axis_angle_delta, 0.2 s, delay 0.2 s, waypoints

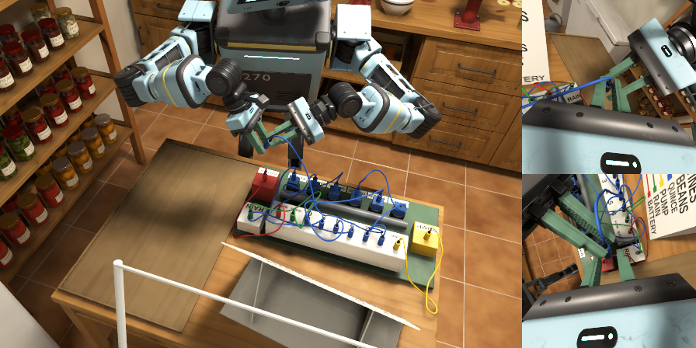R 514 1 264, 16 47 -87, 95 -32 0, 28. L 518 25 289, 36 -85 -39, -79 -50 36, 13. Base. Camera 1320 56 1023, -68 -5 -73, -8 100 1

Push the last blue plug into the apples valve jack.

right position: -0.2 -1.2 0.8; rotation: -0.50 -0.25 0.83 1.0; gripper: 4.5
left position: -0.1 0.8 0.7; rotation: 0.17 0.30 0.94 0.3; gripper: 0.0
base: 0.0 0.0 0.0
